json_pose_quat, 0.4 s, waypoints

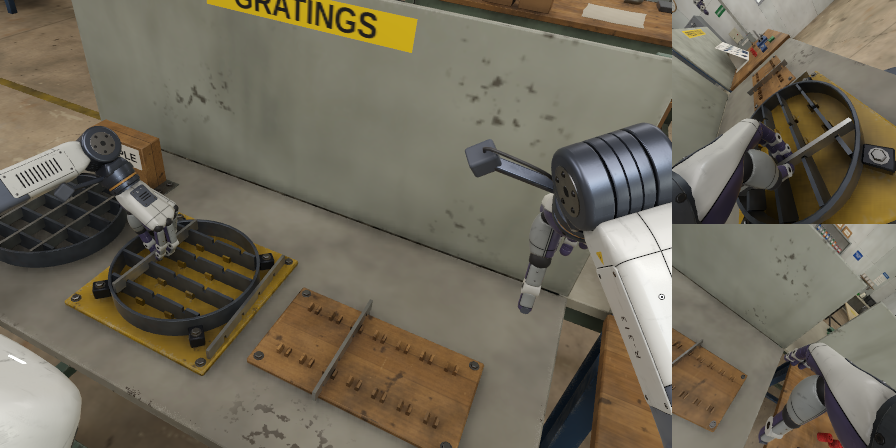R 556 -285 336, 0 0 -100, 100 0 0, 96, tips 15 -12 123, 21 106 124, 4 106 125, -13 107 122, -28 104 102. L 579 361 44, 1 -6 -100, -3 100 -6, 1, tips 15 -39 124, 23 -55 125, 7 -55 125, -10 -43 56, -22 -42 51. Camera 56 -243 734, 71 31 -63, 45 -89 7
{"right": {"position": [0.556, -0.285, 0.336], "rotation": [0.000, -0.707, -0.707, 0.000], "gripper": 0.096, "thumb": [0.015, -0.012, 0.123], "index": [0.021, 0.106, 0.124], "middle": [0.004, 0.106, 0.125], "ring": [-0.013, 0.107, 0.122], "little": [-0.028, 0.104, 0.102]}, "left": {"position": [0.579, 0.361, 0.044], "rotation": [0.006, -0.014, 0.999, -0.030], "gripper": 0.001, "thumb": [0.015, -0.039, 0.124], "index": [0.023, -0.055, 0.125], "middle": [0.007, -0.055, 0.125], "ring": [-0.010, -0.043, 0.056], "little": [-0.022, -0.042, 0.051]}}

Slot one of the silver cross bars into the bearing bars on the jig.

{"left": {"position": [0.580, 0.362, 0.033], "gripper": 0.000, "thumb": [0.019, -0.061, 0.115], "index": [0.021, -0.043, 0.120], "middle": [0.005, -0.045, 0.119], "little": [-0.021, -0.041, 0.051]}}
